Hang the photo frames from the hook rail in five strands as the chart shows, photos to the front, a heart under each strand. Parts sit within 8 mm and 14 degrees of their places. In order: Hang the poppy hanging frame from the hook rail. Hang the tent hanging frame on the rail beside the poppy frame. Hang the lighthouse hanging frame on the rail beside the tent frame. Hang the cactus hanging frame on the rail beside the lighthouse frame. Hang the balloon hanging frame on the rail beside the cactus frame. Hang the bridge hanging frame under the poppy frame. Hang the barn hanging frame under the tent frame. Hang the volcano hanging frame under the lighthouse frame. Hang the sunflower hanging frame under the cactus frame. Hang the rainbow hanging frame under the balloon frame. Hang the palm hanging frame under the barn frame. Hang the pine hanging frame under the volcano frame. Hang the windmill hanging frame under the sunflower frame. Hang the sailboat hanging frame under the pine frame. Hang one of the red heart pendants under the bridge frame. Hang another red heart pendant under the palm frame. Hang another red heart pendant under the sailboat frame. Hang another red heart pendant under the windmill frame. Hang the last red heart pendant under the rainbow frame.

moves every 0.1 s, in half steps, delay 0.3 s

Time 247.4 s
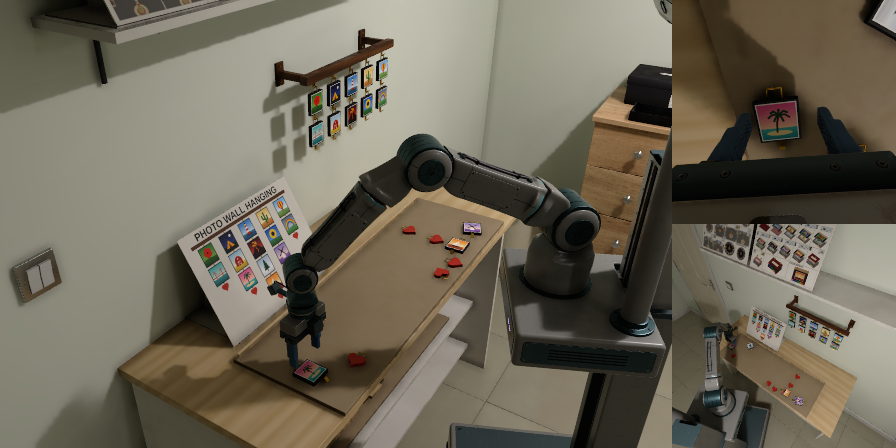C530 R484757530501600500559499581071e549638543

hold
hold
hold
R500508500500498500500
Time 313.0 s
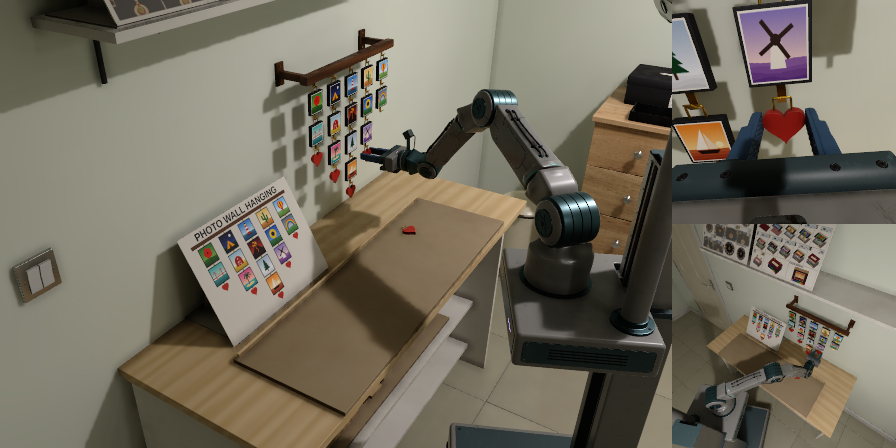C530 R528714728417505555555500583045e608648643

hold
hold
R512500490
R531500479
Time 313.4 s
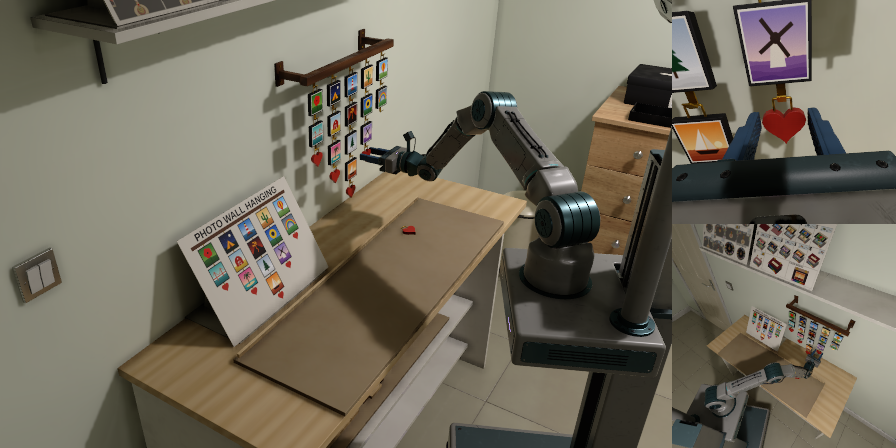C530 R528714728417503555555499583059e608649644

R557508459492508490500
R573520444483520478500
R574532438473534459500
R568546438464544441500
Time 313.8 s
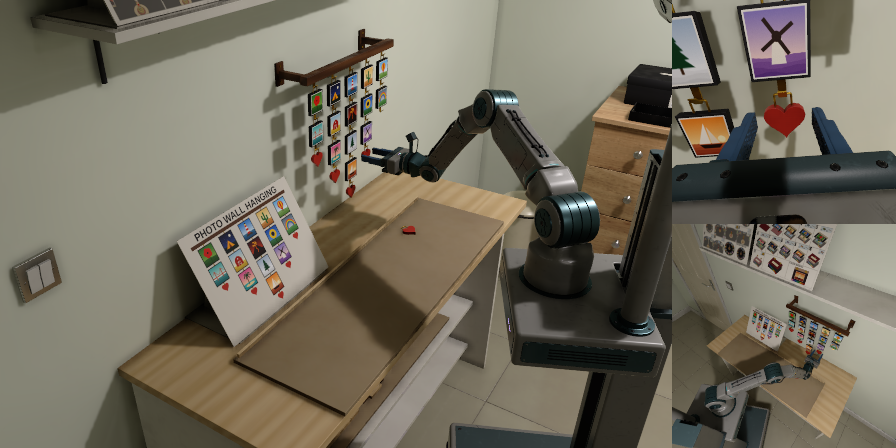C530 R531715726417503555555499583059e610647643

R562560434456540427500
R558568427450532423500
R550572425444518431500
R540574427436506440500
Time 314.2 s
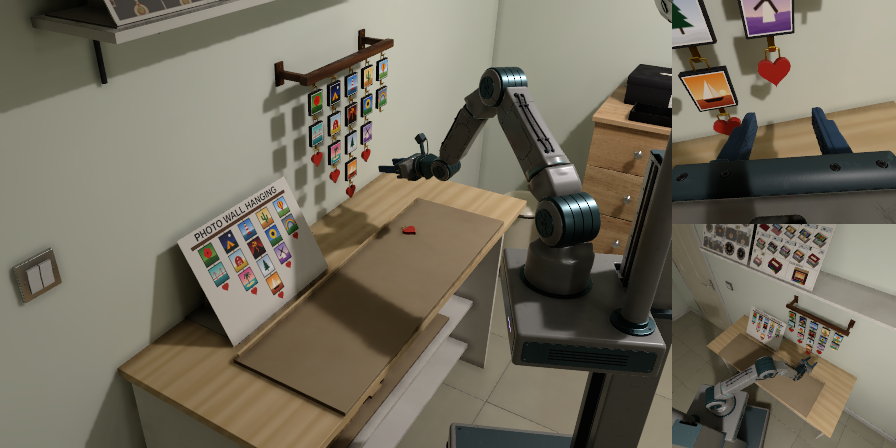C530 R547721715436535569572496569059e607627632

R534576435429502450500
R526574443425500458500
R517578450431500468500
R513582460443502476500
